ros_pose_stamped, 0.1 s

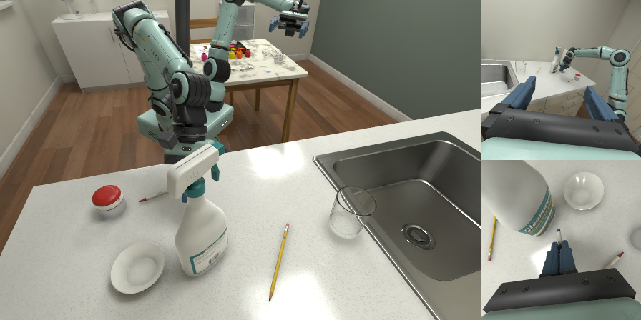R 319 -527 81, 21 -45 -87, -91 -41 0, 7. L 279 92 282, 14 -99 -7, -99 -14 8, 94. Camera 579 -776 487, -36 66 -66, 87 48 1
right_pose: {position: {x: 0.3195, y: -0.5268, z: 0.0808}, orientation: {x: 0.811, y: -0.525, z: 0.216, w: 0.138}}
right_gripper: {position: 0.0066}
left_pose: {position: {x: 0.2786, y: 0.0916, z: 0.2821}, orientation: {x: 0.571, y: -0.456, z: 0.496, w: 0.468}}
left_gripper: {position: 0.0940}

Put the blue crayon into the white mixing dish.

right_pose: {position: {x: 0.3020, y: -0.6006, z: 0.0863}, orientation: {x: 0.804, y: -0.538, z: 0.210, w: 0.142}}
right_gripper: {position: 0.0000}
left_pose: {position: {x: 0.2788, y: 0.0915, z: 0.2822}, orientation: {x: 0.571, y: -0.456, z: 0.496, w: 0.469}}
